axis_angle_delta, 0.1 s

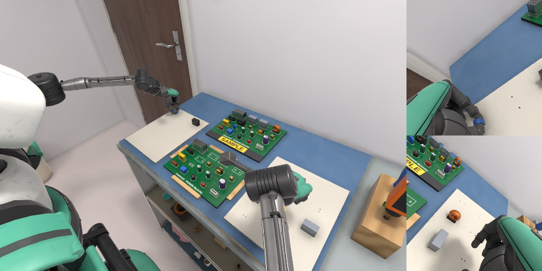R 515 -333 84, 0 0 -100, 100 0 0, 22, tips 15 20 125, 15 72 125, 6 43 74, -10 41 66, -21 39 60. L 667 262 39, 0 1 -100, -100 -1 0, 0, tips 15 -36 124, 19 -53 126, 7 -44 71, -10 -40 63, -21 -39 57. Base. Camera 216 -425 551, 51 57 -64, 69 -72 -10

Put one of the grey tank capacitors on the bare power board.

right position: 1.0 -5.7 -0.7; rotation: -1.00 0.05 -0.06 0.3; thumb: 0.0 0.0 0.0; index: 0.0 0.0 0.0; middle: 0.0 0.0 0.0; ring: 0.0 0.0 -0.1; little: 0.1 0.0 -0.1
left position: -0.1 -0.1 0.0; rotation: 0.16 0.83 -0.53 0.1; thumb: 0.1 -1.2 -0.4; index: 0.0 1.5 -0.6; middle: 0.0 0.0 -0.2; ring: 0.0 0.0 -0.2; little: 0.1 0.0 -0.1
base: 0.0 0.0 0.0
